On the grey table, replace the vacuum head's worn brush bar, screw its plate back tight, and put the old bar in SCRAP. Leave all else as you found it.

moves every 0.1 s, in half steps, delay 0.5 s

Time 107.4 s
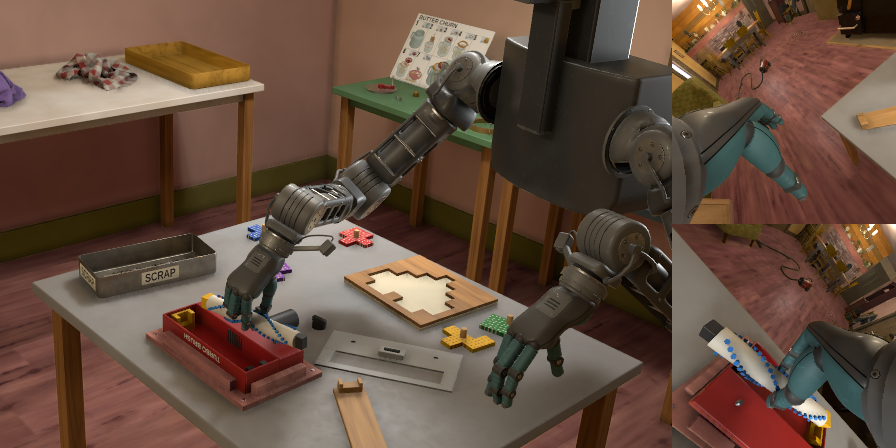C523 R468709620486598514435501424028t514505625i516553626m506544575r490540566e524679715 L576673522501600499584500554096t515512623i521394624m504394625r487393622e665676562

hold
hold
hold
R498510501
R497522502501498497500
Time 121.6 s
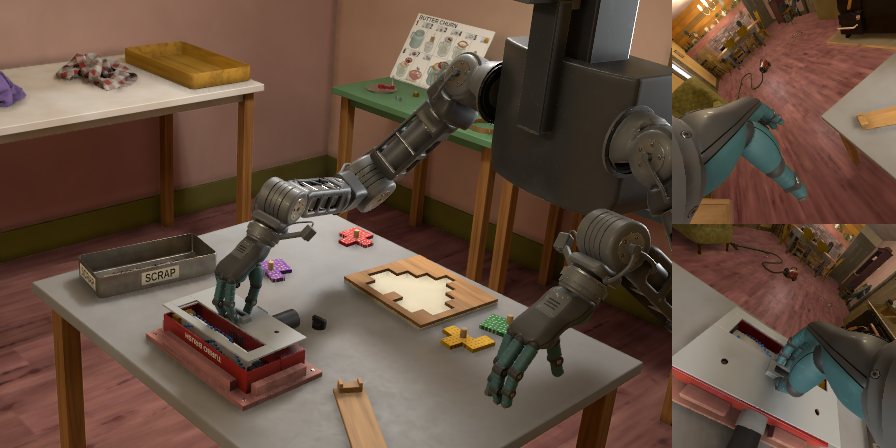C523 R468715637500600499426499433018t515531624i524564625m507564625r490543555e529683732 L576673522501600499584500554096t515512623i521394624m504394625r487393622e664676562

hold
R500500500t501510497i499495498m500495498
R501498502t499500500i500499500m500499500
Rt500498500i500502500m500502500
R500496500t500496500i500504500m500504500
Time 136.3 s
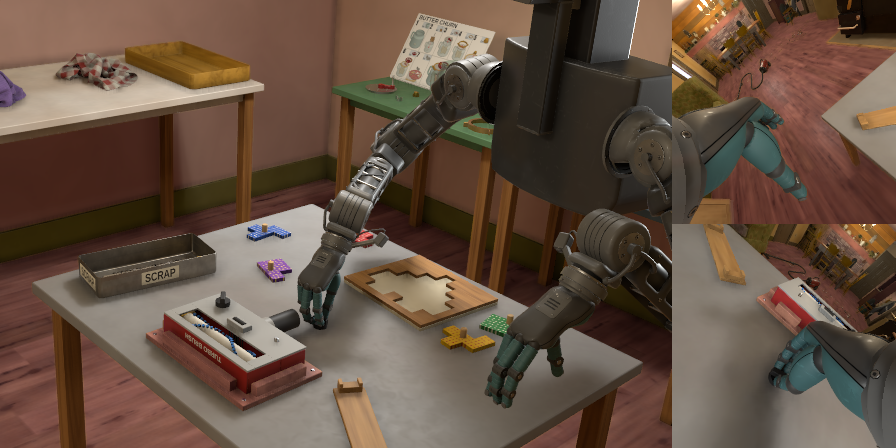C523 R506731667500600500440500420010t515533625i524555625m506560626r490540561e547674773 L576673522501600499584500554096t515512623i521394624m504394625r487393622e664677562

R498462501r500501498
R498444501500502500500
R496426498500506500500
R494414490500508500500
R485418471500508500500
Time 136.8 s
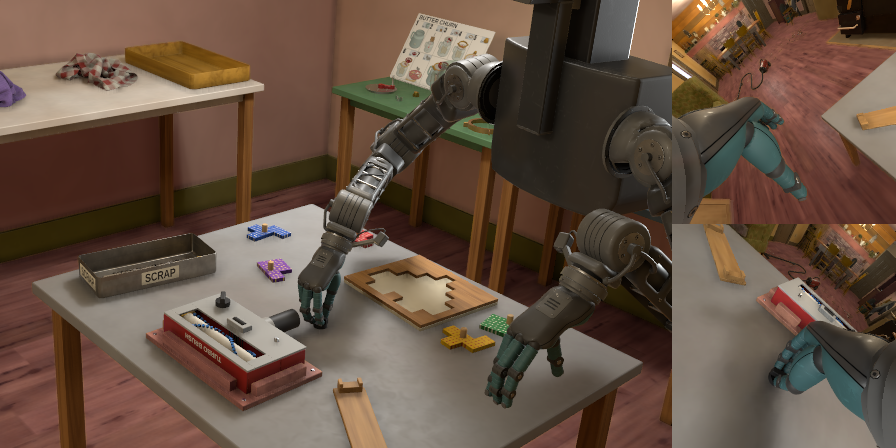C523 R506730667500600500440500420010t515533625i524555625m506560626r490541557e546674774 L576673522501600499584500554096t515512623i521394624m504394625r487393622e664677562

R469436444500510500500
R459460420500510500500
R453476405500510500500
R449486402500508500500
R449492402500508500500
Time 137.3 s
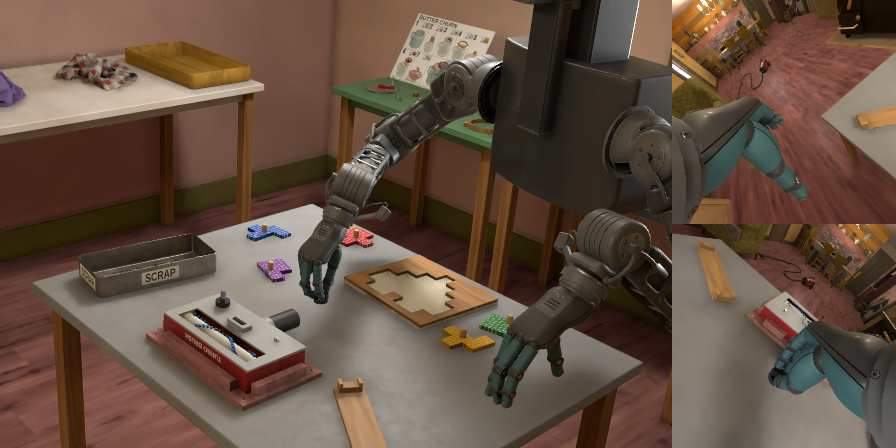C523 R504712665500600500436500423010t515533625i524555625m506560626r490542556e542672772 L576673522501600499584500554096t515512623i521394624m504394625r487393622e664677562

R451492406500508500500
R457492412500508500500t502516495i499493497m500492496r500501500
R463492426498508501500t502517494i498492497m500491496
R472496449t502519494
R484498470
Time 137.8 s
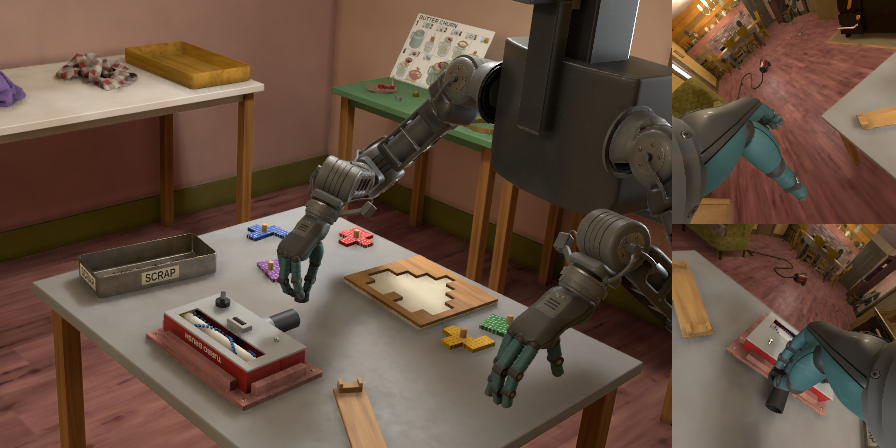C523 R493706643500600500430500428010t515533625i524555625m506560626r490542556e532683745 L576673522501600499584500554096t515512623i521394624m504394625r487393622e664676562

Rt502514496i499494498m500493497
hold
hold
hold
hold
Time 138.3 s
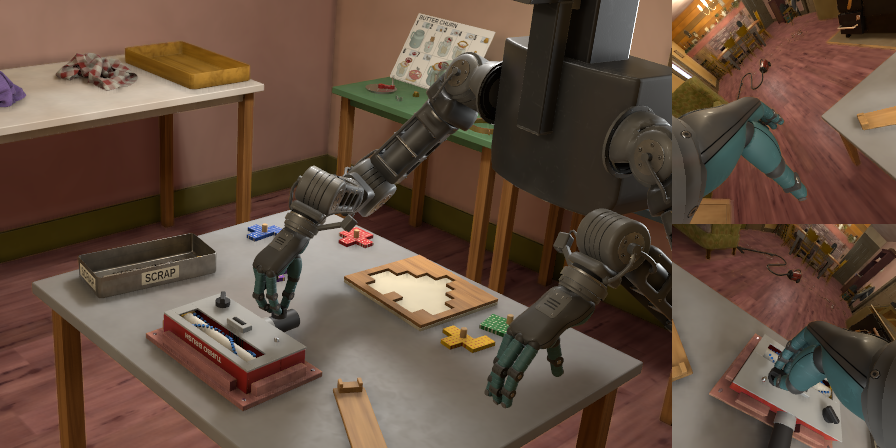C523 R485705627500600500427500432010t515533625i523556626m506560626r490543556e528683727 L576673522501600499584500554096t515512623i521394624m504394625r487393622e664676562

R499514498502502499500
R498528497
R501538495
R501540495503500501500
R502534496
R499526498
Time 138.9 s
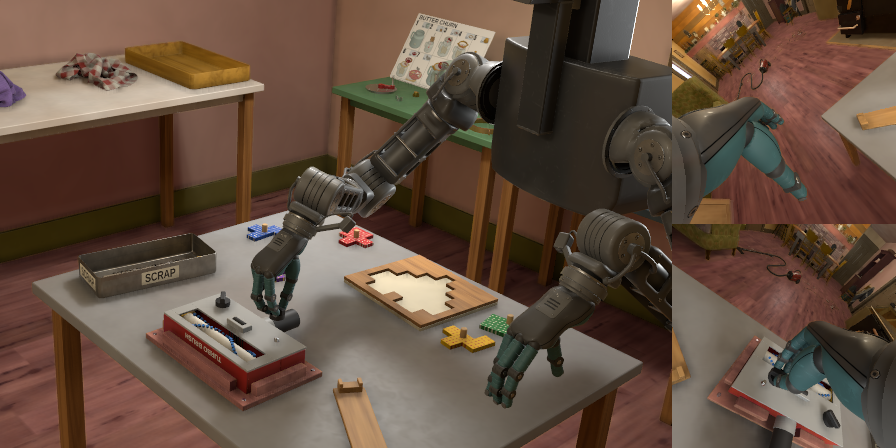C523 R485704626500600499427500432010t515533625i524555626m506560626r490543556e528684726 L576673522501600499584500554096t515512623i521394624m504394625r487393622e664677562

R500518500
R500516500500502500500
R500510500498512501500
R500506500500522500500
R499504503500536500500t502515495i498493497m499492496
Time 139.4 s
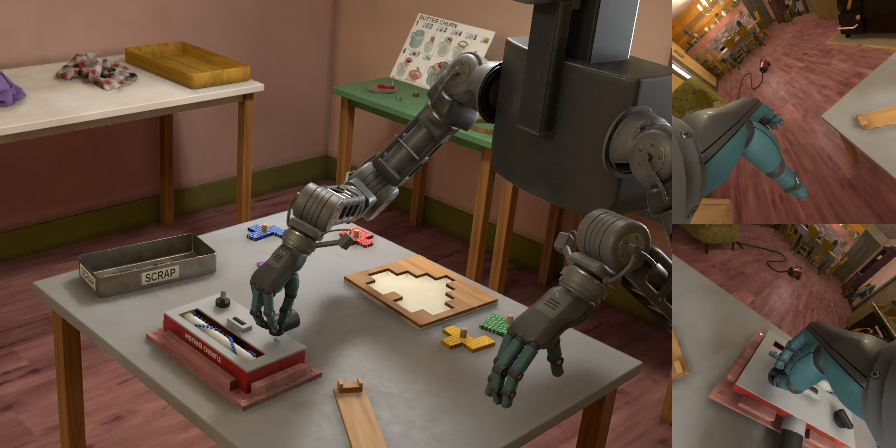C523 R485713625500600502426501433010t515533625i524555626m506560626r490543556e530685726 L576673522501600499584500554096t515512623i521394624m504394625r487393622e664677562

R499504503500548500500t502517494i498492497m499491496e515510470
R499504503500556500500t502519494
R499504503500558500500
R499504503500556500500m500491496
R501504502500550500500i498492497
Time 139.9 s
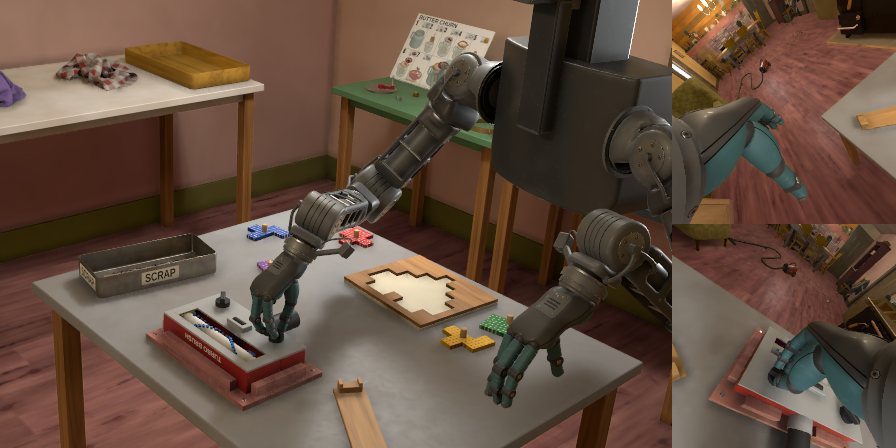C523 R485715625500600501420501440009t514533625i524555625m506560626r490543556e532687723 L576673522501600499584500554096t515512623i521394624m504394625r487393622e664676562

R501504502502536499500
R501504502502524499500
R501504502500512500500
hold
hold
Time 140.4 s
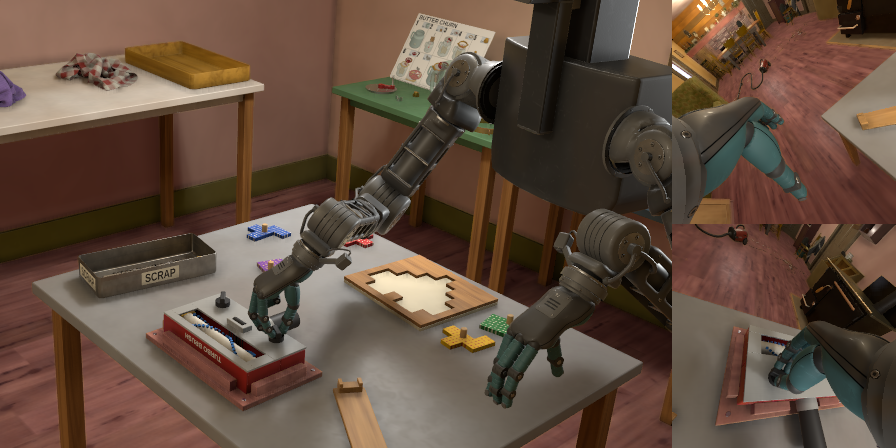C523 R485716625501600500402501482009t513533625i524555625m506559626r490543556e537689713 L576673522501600499584500554096t515512623i521394624m504394625r487393622e665676562

R501498502
R501496502
R501494502t503516494i498493497m500491496
Rt503517494i498492497
Rt503518493i498491496m500490495
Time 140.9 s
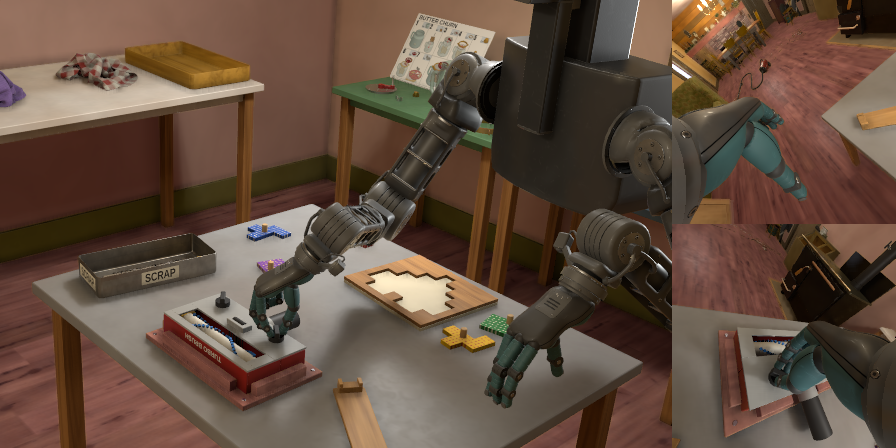C523 R485716625500600500400500496009t513533625i524555625m506560626r490543556e538690711 L576673522501600499584500554096t515512623i521394624m504394625r487393622e665676562

hold
hold
Rt501513496i498496498m499495497r500500501
Rt500490502i502517503m500515502r500499504
Rt499467502i501539502m500538501r500498508
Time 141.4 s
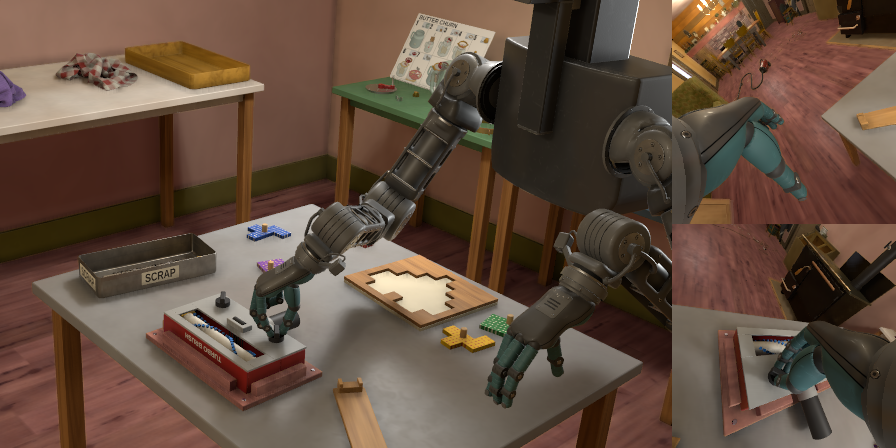C523 R485715626501600500400501496010t515534625i524556626m507560626r490543556e538690711 L576673522501600499584500554096t515512623i521394624m504394625r487393622e664676562

Rt498457500i500540501m500543500r500499507
Rt501466497i498526498r500499505
R500502500t501481496i498515496m500513497r500499503
hold
Ri500506498
hold
R499500498500498500500
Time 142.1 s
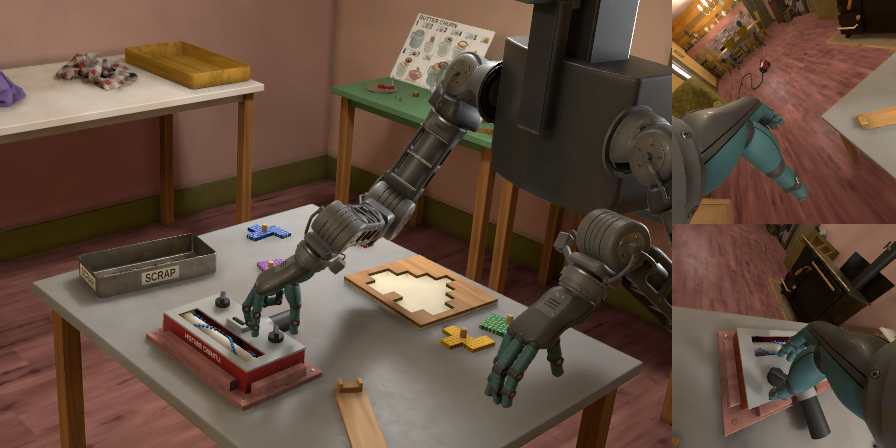C523 R485715626501600500400501496081t513500626i525594628m506599627r490541564e538690711 L576673522501600499584500554096t515512623i521394624m504394625r487393622e665676562

R498498497501492502500
R496496493499482503500
R496492489499472505500
R494490485497464507500
R492490482497462507500
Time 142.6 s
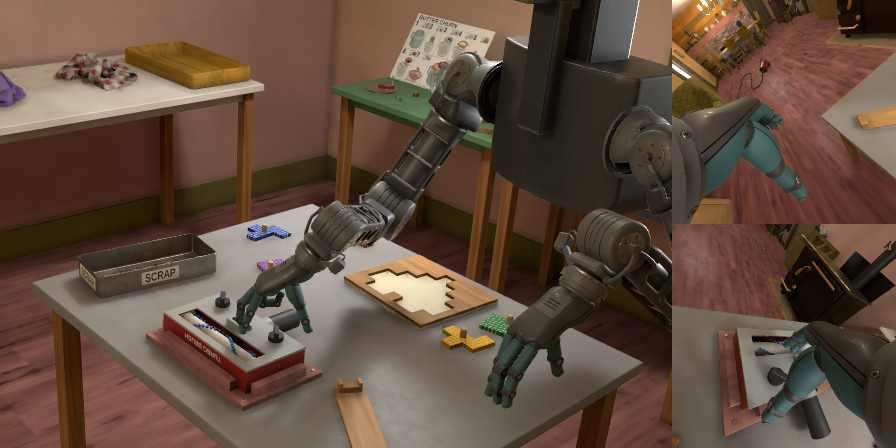C523 R485715625501600500400501496096t515488623i524606624m506606625r490540566e538690710 L576673522501600499584500554096t515512623i521394624m504394625r487393622e665676562

R492490482495460508500e478488529
R492490482495460508500
R493490484497458507500
R492490482496460505500
R492490482496460505500
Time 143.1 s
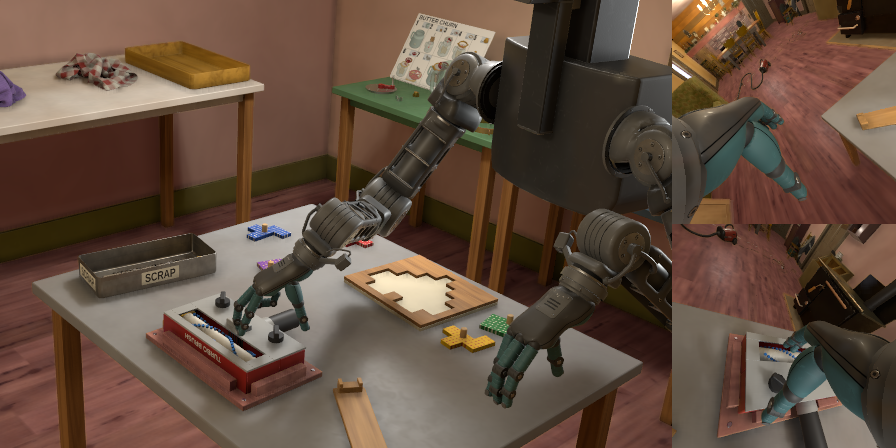C523 R483713622497600499404496472096t515488623i524606624m506606625r490540566e535688715 L576673522501600499584500554096t515512623i521394624m504394625r487393622e665676562

R491492485495462508500
R495498487497466507500
R497504490498476504500
R498512492498486501500
R498522497
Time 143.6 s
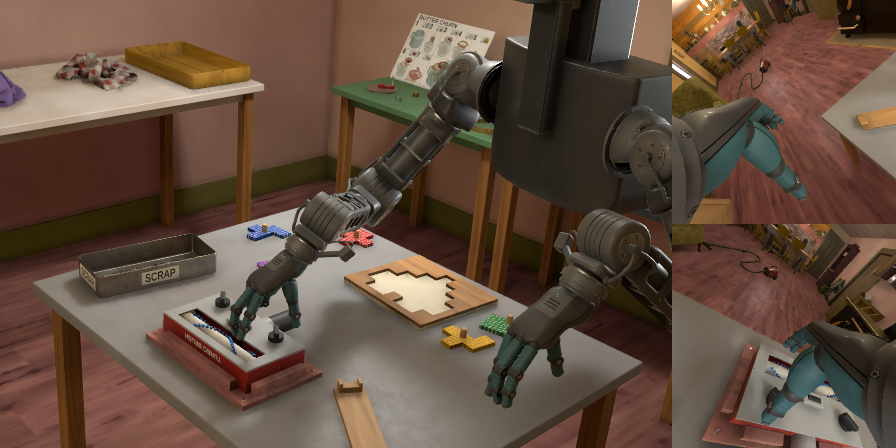C523 R481710618492600494420490441096t515488623i524606624m506606625r490540566e530685721 L576673522501600499584500554096t515512623i521394624m504394625r487393622e665676562

R497524495500498500500
R496514489
R492502479
R485498474
R478498478
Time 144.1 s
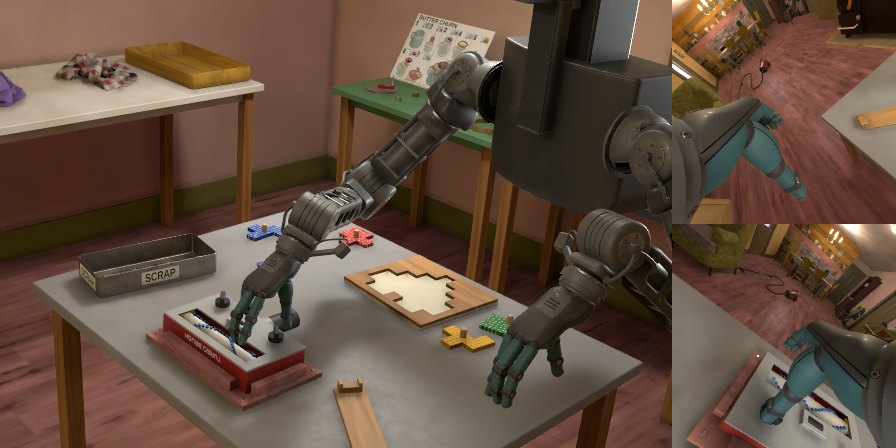C523 R480712615491599490433487427096t515488623i524606624m506606625r490540566e528683723 L576673522501600499584500554096t515512623i521394624m504394625r487393622e665676562

R467500487
R463500501t500503501
R463498515
R473500530t498506502
R487500540
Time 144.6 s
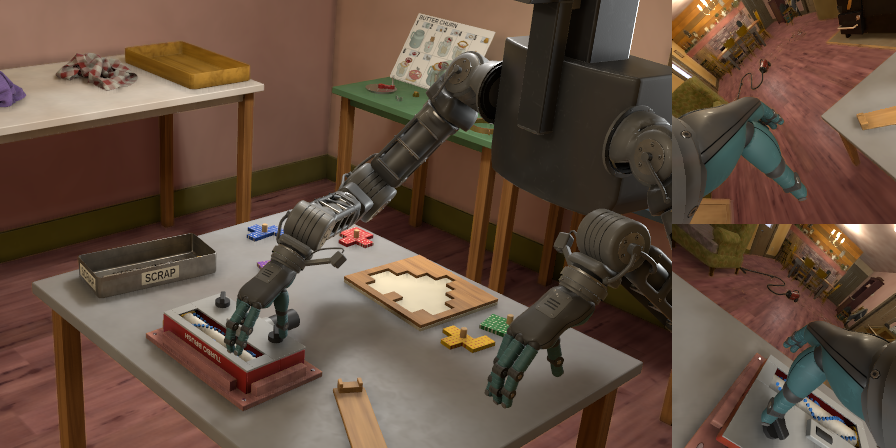C523 R478714611491599490433487427096t515485622i524606624m506606625r490540566e527683718 L577673522501600499584500554096t515512623i521394624m504394625r487393622e665676562

R506502541t495502500
R521502536t495499499
R534502522t496496498
R539502507t497493498
R538502489t500492498
